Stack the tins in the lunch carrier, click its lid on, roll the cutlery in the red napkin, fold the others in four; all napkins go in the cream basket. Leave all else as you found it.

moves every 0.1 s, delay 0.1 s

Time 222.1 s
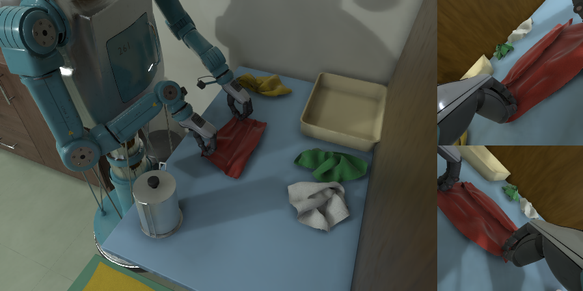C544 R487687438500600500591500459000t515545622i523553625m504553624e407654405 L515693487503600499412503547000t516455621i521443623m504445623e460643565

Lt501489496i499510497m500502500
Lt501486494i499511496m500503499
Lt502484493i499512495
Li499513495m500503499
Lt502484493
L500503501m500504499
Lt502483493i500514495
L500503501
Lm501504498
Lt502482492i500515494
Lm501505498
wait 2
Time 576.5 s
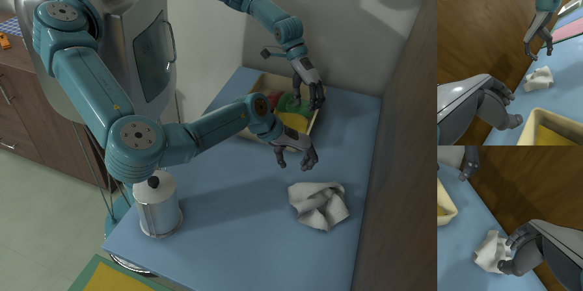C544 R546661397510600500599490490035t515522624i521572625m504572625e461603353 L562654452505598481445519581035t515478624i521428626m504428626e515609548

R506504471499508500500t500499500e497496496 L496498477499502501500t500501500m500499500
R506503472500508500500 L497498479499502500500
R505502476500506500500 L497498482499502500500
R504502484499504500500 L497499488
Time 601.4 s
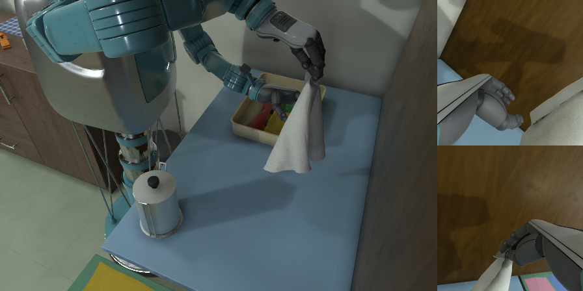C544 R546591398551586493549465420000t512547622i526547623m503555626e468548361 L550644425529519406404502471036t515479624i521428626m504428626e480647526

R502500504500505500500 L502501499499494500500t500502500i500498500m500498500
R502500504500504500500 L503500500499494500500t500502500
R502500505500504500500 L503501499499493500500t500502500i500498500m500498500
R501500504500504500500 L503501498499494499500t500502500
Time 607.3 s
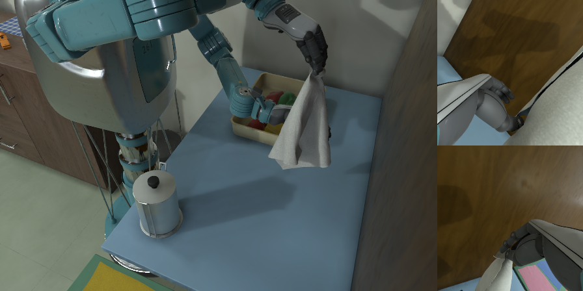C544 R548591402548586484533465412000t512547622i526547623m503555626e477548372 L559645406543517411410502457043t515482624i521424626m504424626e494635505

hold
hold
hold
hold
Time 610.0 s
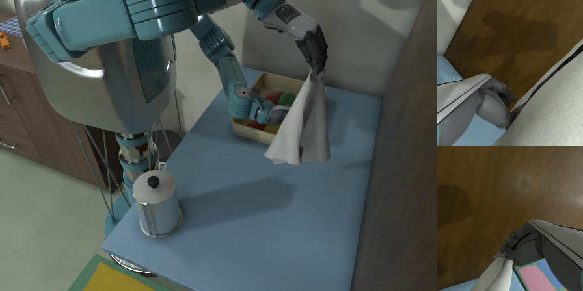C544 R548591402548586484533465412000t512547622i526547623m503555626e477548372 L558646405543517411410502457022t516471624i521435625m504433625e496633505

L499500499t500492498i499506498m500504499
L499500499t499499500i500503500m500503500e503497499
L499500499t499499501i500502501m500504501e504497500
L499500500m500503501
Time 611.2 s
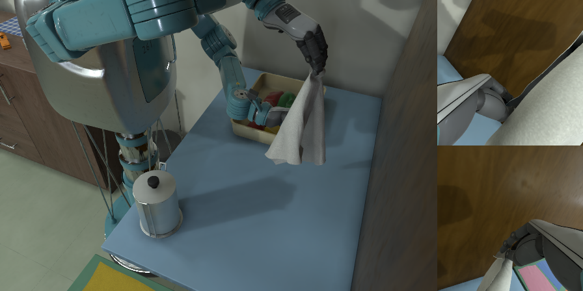C544 R548591402548586484532465412000t512547622i526547623m503555626e477548372 L556646404543517411410502457000t515461625i521448626m504449626e497632504

Lt500493499i500505498
Lt501488496i499509497m501504497
Lt502477491i498516494m501509495
Lt504468485i497522490m501512493
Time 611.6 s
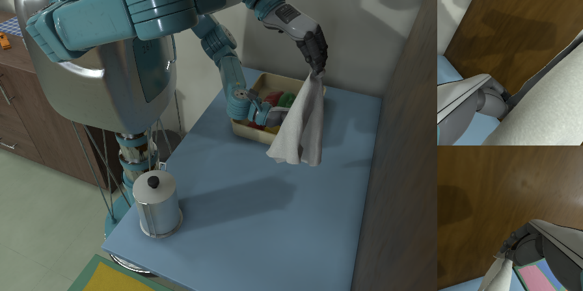C544 R548591402548586484533465412000t512547622i526547623m503555626e477548372 L557646404543517411410502457000t515460626i522449626m504451626e497632504

hold
Li499522489
Lt504468485
hold
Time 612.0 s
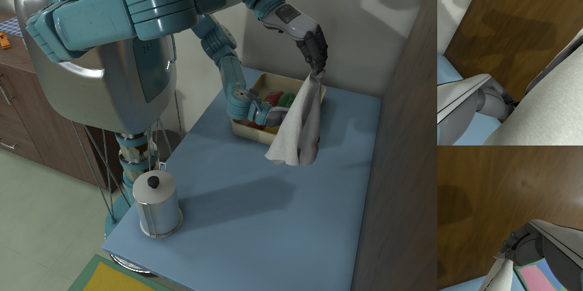C544 R548591402548586484533465412000t512547622i526547623m503555626e477548372 L557646404543517411410502457000t516460625i521451625m508451627e497632504

hold
hold
hold
hold
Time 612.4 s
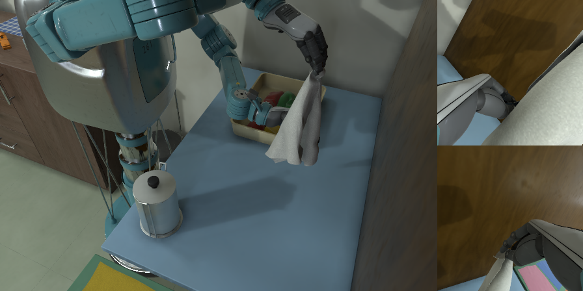C544 R548591402548586484533465412000t512547622i526547623m503555626e477548372 L557646404543517411410502457000t516460625i522450625m508450627e497632504

hold
hold
hold
hold
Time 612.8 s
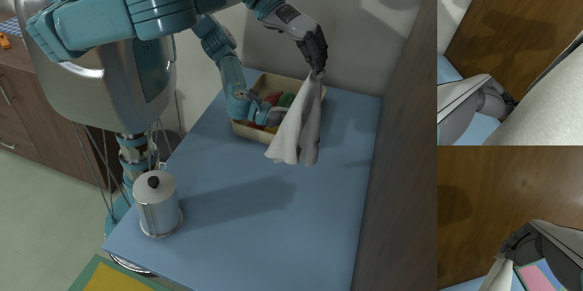C544 R548591402548586484533465412000t512547622i526547623m503555626e477548372 L557646404543517411410502457000t516460625i522450625m508450627e497632504

hold
hold
hold
hold
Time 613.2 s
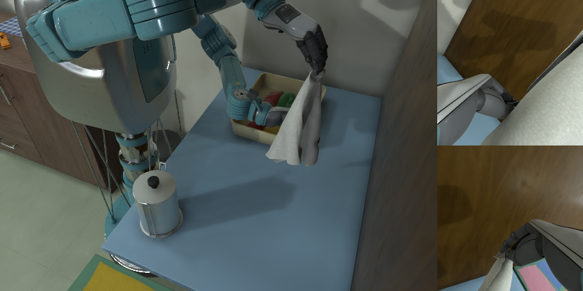C544 R548591402548586484533465412000t512547622i526547623m503555626e477548372 L557646404543517411410502457000t516460625i522450625m508450627e497632504

hold
hold
hold
hold
hold
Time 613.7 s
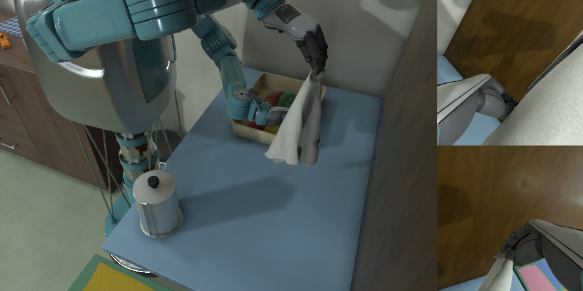C544 R548591402548586484533465412000t512547622i526547623m503555626e477548372 L557646404543517411410502457000t516460625i522450625m508450627e497632504

hold
R500500499 L500500502501500501500
R500500498500499500500 L501499503503501501500e500503506
R500501497500497500500 L502497506505503502500e500504510
R500501495500495500500 L503496509508505502500i497521490
R499502492500494500500 L504495511510506503500
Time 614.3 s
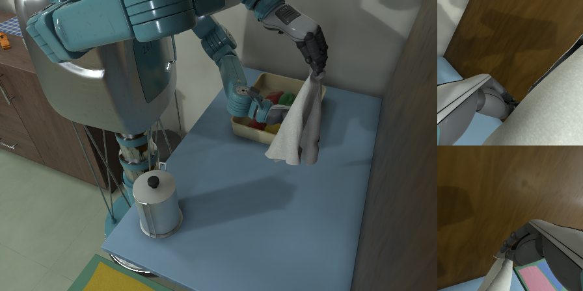C544 R548591402549586485534465413000t512547622i526547623m503555626e476548371 L557645406541522411409502458000t516460625i522450625m508450627e497633507

R499503491500493500500 L505494511511507503500
R500504489500493501500 L506492510511507502500
R499504488500492501500 L506491509512507501500
R499505487500492501500e485501483 L506490507512507501500
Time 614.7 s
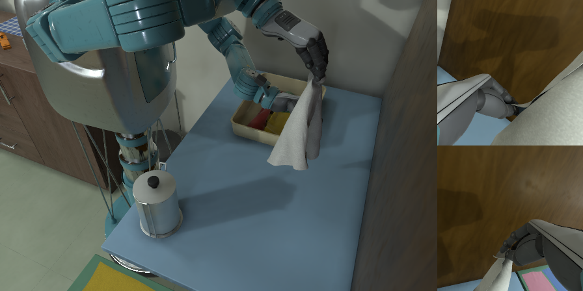C544 R548592398549586490544466417000t512547622i526547623m503555626e471549363 L559643411530539413405504469000t516460625i522451625m508451627e505627516

R499505486500492502500 L506489506512508500500
R499505485500492502500 L507489506512508499500
R499506484500492502500 L507489506512507499500
R499506485500491502500 L506489504512507500500
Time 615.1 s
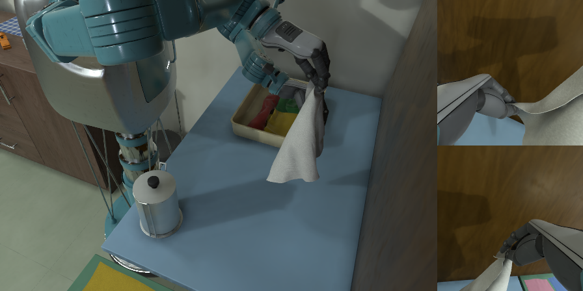C544 R547595392548588496555467423000t512547622i526547623m503555626e464551355 L561639414521554418402509481000t515460625i522451625m508451627e512619519

R499506485500491502500 L507489505512507500500
R499506485500492502500 L507488505512508499500e516472504
R499506485500492502500 L507488505512508499500
R499506485500492502500 L507489505512507499500
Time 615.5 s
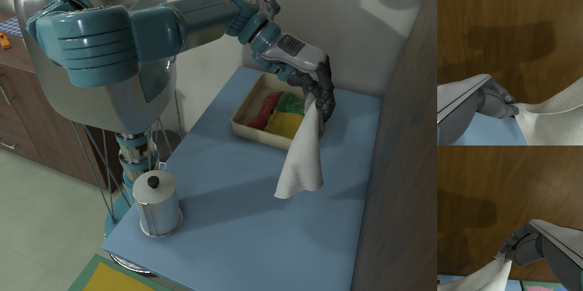C544 R547597386546589501564468430000t512547622i526547623m503555626e458554350 L563635416514566426401512492000t515460625i522451625m508451627e517611521

R499506485500492502500 L506489504512507499500
R499508486500492502500 L505488502511508497500
R500509487500492502500 L504488501510508496500
R500511489499493502500e490504494 L503488500510508495500
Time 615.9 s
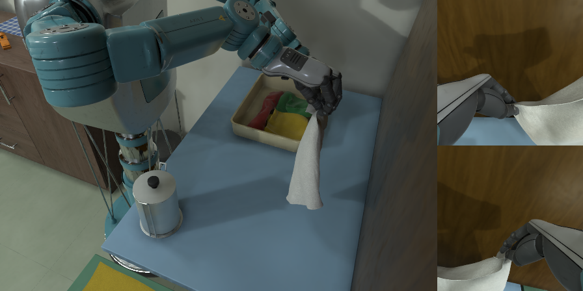C544 R546601380542591507574471439000t512547622i526546623m503555626e450558344 L566630418508578438402516507000t515460625i522451625m508451627e522599521

R500512490499494502500 L502487499509508494500
R500512490499494502500 L502487498509509493500
R500514489499493503500 L502487498509509493500
R501514489499493502500 L502487498509509493500
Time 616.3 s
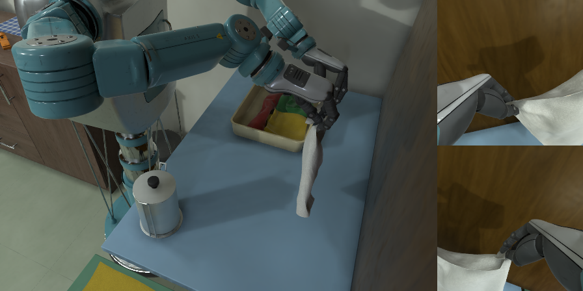C544 R546605376539592509579472446000t512547622i526546623m503555626e448560343 L567626418508585447404522520000t515460625i522451625m508451627e523593520

R501513490500494502500 L501487498509509493500
R500512490500494502500 L501487498509508494500
R500512490499493502500 L501488498508508494500
R500512491499494502500 L501489498507508494500e501484498
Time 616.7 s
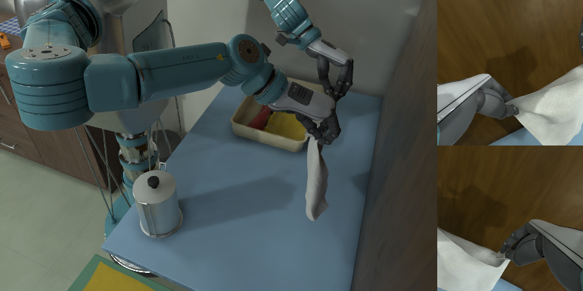C544 R546611371534593513586475456000t512547622i526546623m503555626e444563341 L568619417511591459411528537000t515460625i522451625m508451627e524585518

R500510492499495501500 L501490498507507495500
R500507494500497501500 L501493499505505496500
R500504497500498501500 L501496500503503498500
R501502499
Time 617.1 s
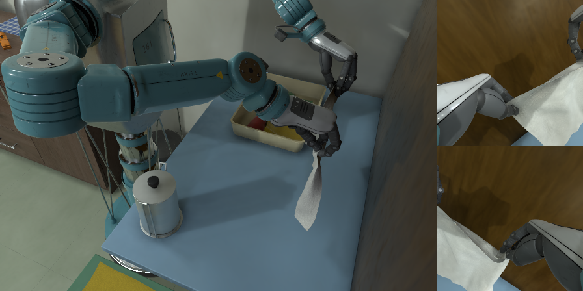C544 R546615368531594514589476461000t512547622i526546623m503555626e443564340 L568616417514593466417530547000t515460625i522451625m508451627e524580517

L500499500
hold
hold
hold
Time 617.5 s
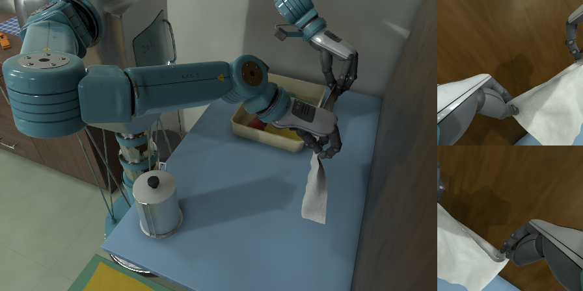C544 R546616368531594514589476462000t512547622i526546623m503555626e444564340 L568616417514593466417530548000t515460625i522451625m508451627e524580517

hold
hold
hold
hold
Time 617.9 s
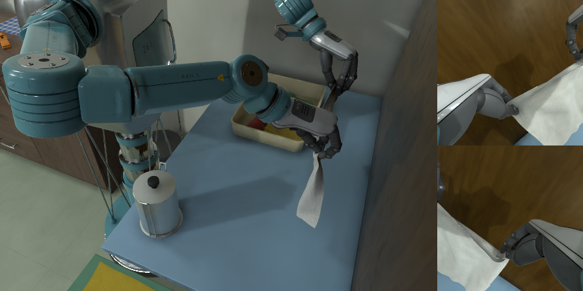C544 R546616368531594514589476462000t512547622i526546623m503555626e444564340 L568616417514593466417530548000t515460625i522451625m508451627e524580517

hold
hold
hold
hold
